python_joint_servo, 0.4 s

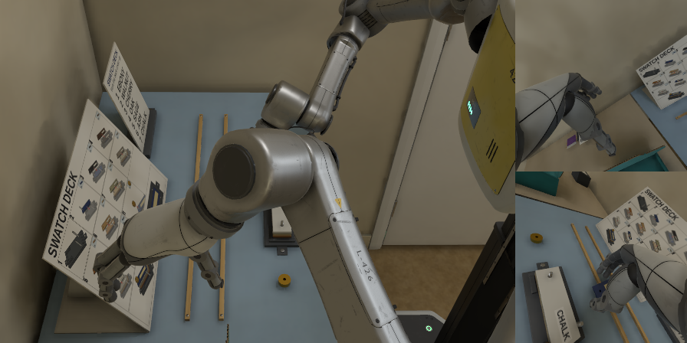R joints 24 55 -64 119 21 -46 39, 504 -177 84, 2 1 -100, 77 64 2, 53, tips 13 16 134, 26 85 135, 7 85 135, -11 44 71. L joints 51 64 -25 125 60 -98 56, 617 300 479, 0 0 -100, -100 0 0, 104, tips 9 10 133, 25 -112 135, 6 -113 135, -11 -113 131. Torso joints 922. Base. Camera 527 689 1076, -3 -69 -73, -100 2 2
right.servo_j([0.420, 0.961, -1.118, 2.085, 0.369, -0.797, 0.672])
right.gripper.move(0.053)
right.move_thumb(0.013, 0.016, 0.134)
right.move_index(0.026, 0.085, 0.135)
right.move_middle(0.007, 0.085, 0.135)
right.move_ring(-0.011, 0.044, 0.071)
left.servo_j([0.883, 1.111, -0.431, 2.189, 1.051, -1.714, 0.982])
left.gripper.move(0.104)
left.move_thumb(0.009, 0.010, 0.133)
left.move_index(0.025, -0.112, 0.135)
left.move_middle(0.006, -0.113, 0.135)
left.move_ring(-0.011, -0.113, 0.131)
torso.move(0.922)
base.move(0.000, 0.000, 0.000)

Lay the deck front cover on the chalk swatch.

right.servo_j([0.838, 1.025, -1.465, 1.884, 1.027, -0.429, 0.043])
left.servo_j([0.882, 1.112, -0.430, 2.189, 1.053, -1.714, 0.982])
